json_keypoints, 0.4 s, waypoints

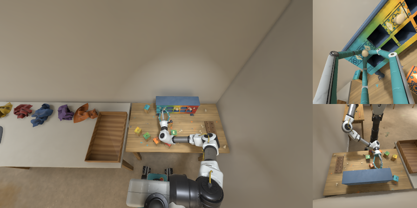R 668 -20 983, 99 7 -12, -10 -22 -97, 19, tips 0 -17 198, 15 11 199, -10 6 198. Base. Camera 45 0 2040, 54 4 -84, 8 -100 0
{"arm": {"points": [549.4, -28.9, 997.7, 670.2, -15.5, 1002.5, 666.3, -24.3, 964.4], "thumb": [0.0, -17.4, 197.8], "index": [14.5, 11.3, 199.2], "middle": [-10.4, 6.3, 197.8]}, "base": [0.0, 0.0, 0.000]}

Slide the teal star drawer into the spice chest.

{"arm": {"points": [550.2, -29.8, 998.2, 671.3, -15.7, 1006.2, 666.7, -25.9, 961.8], "thumb": [0.0, -20.7, 197.8], "index": [16.9, 12.5, 199.0], "middle": [-15.1, 9.1, 197.5]}, "base": [0.2, 0.0, 0.000]}
